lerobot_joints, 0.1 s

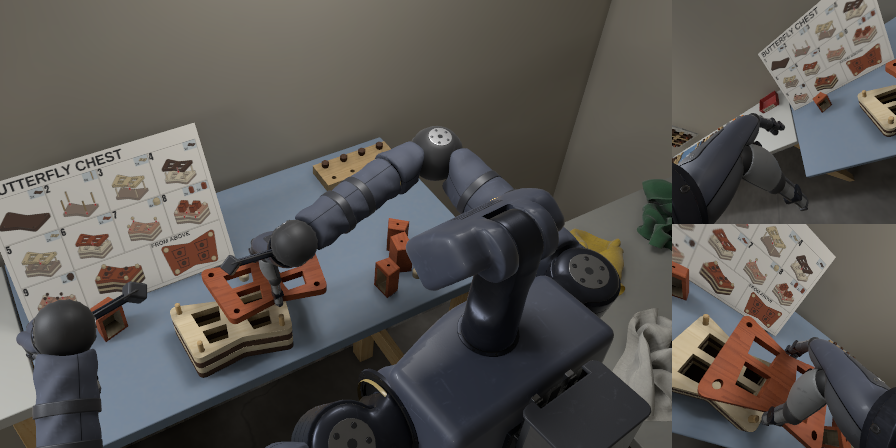R joints 100 2 -93 100 64 -98 108, 480 88 134, 1 0 -100, 98 -20 1, 91, tips 15 -4 124, 23 101 125, 6 102 125, -10 43 55, -22 42 50. L joints 122 94 -89 117 85 -87 27, 420 451 252, 1 0 -100, -100 -10 -1, 96, tips 15 13 123, 24 -105 124, 6 -106 126, -10 -40 66, -21 -39 59. Torso joints 672. Base. Camera -297 500 1147, 57 -42 -71, -58 -81 1
{"right_j1.pos": 99.9, "right_j2.pos": 1.8, "right_j3.pos": -92.9, "right_j4.pos": 100.3, "right_j5.pos": 63.7, "right_j6.pos": -98.2, "right_j7.pos": 108.0, "right_grip.pos": 95, "right_thumb_x.pos": 15.4, "right_thumb_y.pos": -4.3, "right_thumb_z.pos": 124.0, "right_index_x.pos": 23.5, "right_index_y.pos": 101.2, "right_index_z.pos": 124.8, "right_middle_x.pos": 5.9, "right_middle_y.pos": 101.9, "right_middle_z.pos": 125.3, "right_ring_x.pos": -10.3, "right_ring_y.pos": 42.8, "right_ring_z.pos": 55.5, "right_little_x.pos": -22.1, "right_little_y.pos": 42.0, "right_little_z.pos": 50.4, "left_j1.pos": 121.7, "left_j2.pos": 94.4, "left_j3.pos": -89.3, "left_j4.pos": 117.0, "left_j5.pos": 85.0, "left_j6.pos": -86.8, "left_j7.pos": 27.3, "left_grip.pos": 100, "left_thumb_x.pos": 14.8, "left_thumb_y.pos": 12.8, "left_thumb_z.pos": 122.7, "left_index_x.pos": 23.8, "left_index_y.pos": -105.5, "left_index_z.pos": 124.4, "left_middle_x.pos": 6.5, "left_middle_y.pos": -106.0, "left_middle_z.pos": 125.5, "left_ring_x.pos": -9.7, "left_ring_y.pos": -40.1, "left_ring_z.pos": 66.3, "left_little_x.pos": -21.4, "left_little_y.pos": -39.0, "left_little_z.pos": 59.1, "t1.pos": 671.6, "forward.pos": 0.0, "left.pos": 0.0, "turn_left.pos": 0.0}

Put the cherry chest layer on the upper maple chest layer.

{"right_j1.pos": 98.6, "right_j2.pos": -0.8, "right_j3.pos": -93.6, "right_j4.pos": 98.9, "right_j5.pos": 63.0, "right_j6.pos": -99.2, "right_j7.pos": 110.7, "right_grip.pos": 79, "right_thumb_x.pos": 15.9, "right_thumb_y.pos": 26.5, "right_thumb_z.pos": 124.1, "right_index_x.pos": 22.8, "right_index_y.pos": 83.4, "right_index_z.pos": 126.9, "right_middle_x.pos": 5.2, "right_middle_y.pos": 87.3, "right_middle_z.pos": 125.8, "right_ring_x.pos": -10.4, "right_ring_y.pos": 43.1, "right_ring_z.pos": 55.1, "right_little_x.pos": -21.4, "right_little_y.pos": 41.1, "right_little_z.pos": 50.9, "left_j1.pos": 121.7, "left_j2.pos": 94.3, "left_j3.pos": -89.3, "left_j4.pos": 117.1, "left_j5.pos": 85.1, "left_j6.pos": -86.8, "left_j7.pos": 27.4, "left_grip.pos": 100, "left_thumb_x.pos": 15.0, "left_thumb_y.pos": 12.4, "left_thumb_z.pos": 122.4, "left_index_x.pos": 23.9, "left_index_y.pos": -105.1, "left_index_z.pos": 124.9, "left_middle_x.pos": 6.4, "left_middle_y.pos": -106.2, "left_middle_z.pos": 125.5, "left_ring_x.pos": -9.8, "left_ring_y.pos": -40.4, "left_ring_z.pos": 65.8, "left_little_x.pos": -21.2, "left_little_y.pos": -39.0, "left_little_z.pos": 59.2, "t1.pos": 671.7, "forward.pos": 0.0, "left.pos": 0.0, "turn_left.pos": 0.0}
